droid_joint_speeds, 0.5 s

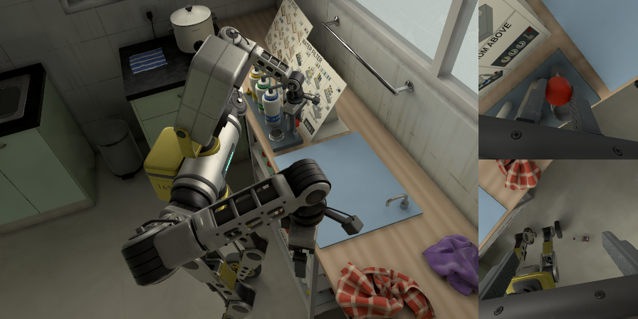R joints -16 138 43 92 -42 102 -147, 368 -269 479, 0 0 -100, 0 -100 0, 110. L joints 46 116 -75 122 -88 59 -13, 223 485 120, 1 0 -100, -36 -93 0, 30. Torso joints 446. Base. Camera 412 -639 1158, -26 63 -74, 96 26 -12

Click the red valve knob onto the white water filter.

[0.00, 0.00, 0.00, 0.00, 0.00, 0.00, 0.00, 0.00, -0.02, -0.02, -0.03, -0.01, -0.03, -0.04, 0.01, 1.00, 0.000, 0.000, 0.000, 0.000]
